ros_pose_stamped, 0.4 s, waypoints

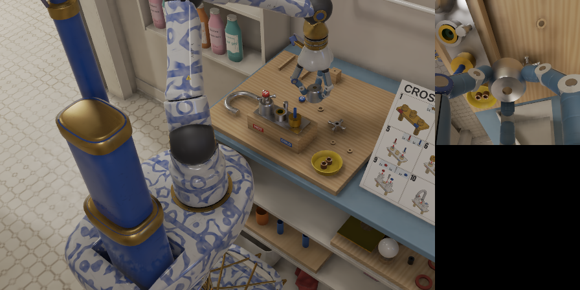R 458 -79 912, 3 0 -100, 69 -73 2, 39, tips 0 -27 146, 23 13 146, -25 14 146. Base. Camera -485 -652 1799, 49 52 -70, 65 -76 -10
pose: {position: {x: 0.4578, y: -0.0789, z: 0.9119}, orientation: {x: 0.929, y: 0.370, z: 0.012, w: 0.003}}
gripper: {position: 0.0389}
thumb: {thumb_x: 0.0000, thumb_y: -0.0272, thumb_z: 0.1460}
index: {index_x: 0.0230, index_y: 0.0134, index_z: 0.1461}
middle: {middle_x: -0.0246, middle_y: 0.0144, middle_z: 0.1460}
base: {forward: 0.0000, left: 0.0000, turn_left: 0.000}

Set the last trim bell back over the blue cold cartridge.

pose: {position: {x: 0.3875, y: -0.0612, z: 0.9217}, orientation: {x: 0.930, y: 0.368, z: 0.005, w: 0.000}}
gripper: {position: 0.0239}
thumb: {thumb_x: 0.0000, thumb_y: -0.0154, thumb_z: 0.1418}
index: {index_x: 0.0069, index_y: 0.0040, index_z: 0.1384}
middle: {middle_x: -0.0096, middle_y: 0.0044, middle_z: 0.1390}
base: {forward: 0.0001, left: -0.0001, turn_left: 0.000}
